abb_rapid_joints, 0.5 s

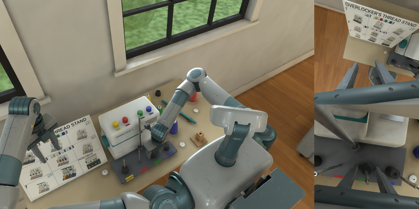R joints 89 10 -113 122 -114 76 -63, 445 16 52, 17 0 -98, 0 -100 0, 58. L joints 131 71 -106 105 -72 108 -120, 484 480 403, 0 0 -100, 41 -91 0, 58. Torso joints 670. Base. Camera -146 424 1204, 56 -40 -72, -56 -83 3
T_ROB_R: MoveAbsJ [88.8,10.5,-112.9,122.1,-113.5,75.6,-63.2], vmax, fine, tool0;
T_ROB_R: g_MoveTo 58.2;
T_ROB_L: MoveAbsJ [130.7,71.2,-106.0,105.5,-71.6,108.2,-120.2], vmax, fine, tool0;
T_ROB_L: g_MoveTo 57.6;
Set_torso [670.1];
Set_base [0.0,0.0,0.0];

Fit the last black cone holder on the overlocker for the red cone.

T_ROB_R: MoveAbsJ [100.2,12.9,-104.3,126.6,-99.3,79.0,-64.9], vmax, fine, tool0;
T_ROB_L: MoveAbsJ [130.6,71.3,-106.0,105.6,-71.7,108.1,-120.2], vmax, fine, tool0;
Set_torso [671.4];
